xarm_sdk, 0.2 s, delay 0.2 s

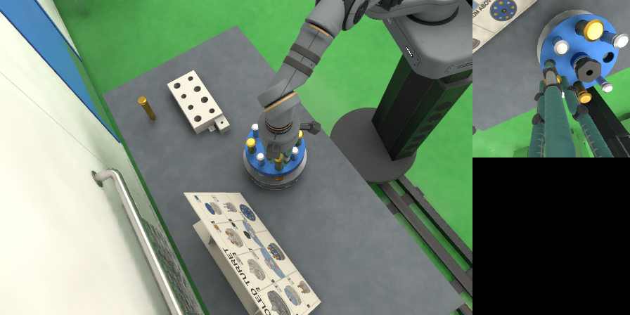R 598 268 206, 0 0 -100, 50 -87 0, 30. Base. Camera 729 670 1122, -1 -43 -90, -96 25 -11
arm.set_servo_cartesian([598.1, 268.0, 206.5, -179.8, 0.2, 30.0])
arm.set_gripper_position(199)
base.move(0.0, 0.0, 0.0)

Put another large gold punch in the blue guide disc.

arm.set_servo_cartesian([596.9, 267.1, 188.1, -179.7, 0.2, 30.0])
arm.set_gripper_position(134)
base.move(0.0, 0.2, 0.0)
